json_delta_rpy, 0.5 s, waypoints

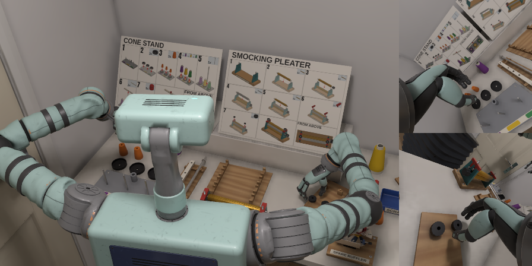R 512 -295 838, 0 0 -100, -33 94 0, 38, tips 13 14 105, 20 64 105, 6 65 105. L 490 310 1068, 0 0 -100, -98 17 0, 25, tips 13 -20 104, 20 -58 105, 6 -58 105. Base. Camera -598 -271 1998, 75 23 -63, 22 -97 -9

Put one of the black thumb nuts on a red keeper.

{"right": {"position": {"x": 0.1, "y": -0.1, "z": -17.6}, "rotation": {"roll": -0.1, "pitch": -0.1, "yaw": 0.0}, "grip": 0.44, "thumb": {"thumb_x": 0.0, "thumb_y": 3.0, "thumb_z": 0.0}, "index": {"index_x": 0.0, "index_y": -2.0, "index_z": 0.0}, "middle": {"middle_x": 0.0, "middle_y": -2.0, "middle_z": 0.0}}, "left": {"position": {"x": 0.1, "y": 0.1, "z": 0.0}, "thumb": {"thumb_x": -0.2, "thumb_y": 0.2, "thumb_z": 0.0}, "index": {"index_x": -0.5, "index_y": 0.1, "index_z": 0.0}, "middle": {"middle_x": 0.0, "middle_y": -0.1, "middle_z": 0.0}}, "base": {"forward": 0.0, "left": 0.1, "turn_left": 0.0}}
